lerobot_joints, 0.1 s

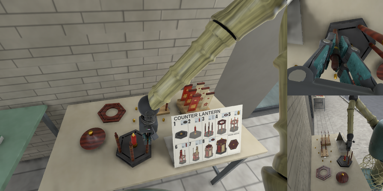R joints 136 14 36 135 -72 -34 89, 481 -42 178, -1 0 -100, 0 100 0, 11. Torso joints 681. Base. Head -3 40. Camera 135 -4 759, 76 -4 -65, -5 -100 0
{"j1.pos": 136.5, "j2.pos": 13.8, "j3.pos": 35.7, "j4.pos": 135.2, "j5.pos": -71.8, "j6.pos": -34.4, "j7.pos": 88.9, "grip.pos": 10, "t1.pos": 681.0, "forward.pos": 0.0, "left.pos": 0.0, "turn_left.pos": 0.0, "pan.pos": -3.0, "tilt.pos": 40.3}

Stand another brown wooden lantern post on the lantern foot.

{"j1.pos": 136.0, "j2.pos": 13.5, "j3.pos": 35.5, "j4.pos": 135.2, "j5.pos": -73.1, "j6.pos": -33.9, "j7.pos": 90.0, "grip.pos": 0, "t1.pos": 681.5, "forward.pos": 0.2, "left.pos": 0.0, "turn_left.pos": 0.0, "pan.pos": -3.0, "tilt.pos": 40.3}
